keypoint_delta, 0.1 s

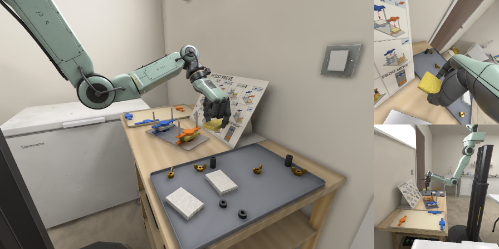R 104 243 634, 2 100 0, 67 -1 -75, 33, tips 20 20 149, 19 91 150, 8 54 76, -13 52 67. Base. Camera 373, -1 37 93, 100 2 0

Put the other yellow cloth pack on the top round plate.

R457483541504499486486500511t502521496i503478496m500499500r500499501 B500500500
